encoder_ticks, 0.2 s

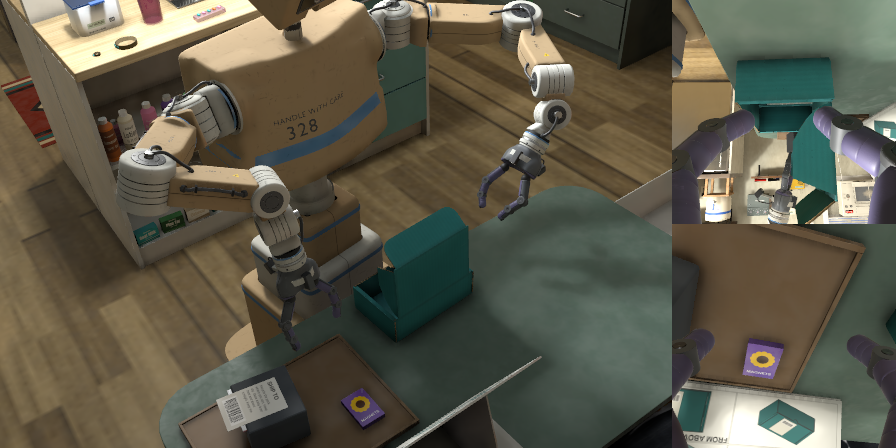R joints 116 48 -122 123 -62 -10 68, 401 -302 119, 28 3 -96, -7 100 1, 91, tips 0 -56 147, 0 51 147. L joints 88 50 -96 89 -51 34 -47, 423 192 130, -5 -72 -70, 100 -7 0, 39, tips 0 28 146, 0 -28 147. Torso joints 412. Base. Camera 1242 -856 1196, -62 46 -64, 66 75 -9
3366,2592,655,3446,1337,1933,2817,91,0,-56,147,0,51,147,3046,2619,956,3060,1472,2429,1513,39,0,28,146,0,-28,147,412,0,0,2048

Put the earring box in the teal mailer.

3363,2673,642,3311,1363,1983,2594,85,0,-53,147,0,45,148,3046,2618,956,3059,1472,2429,1513,39,0,29,146,0,-28,147,412,0,0,2048
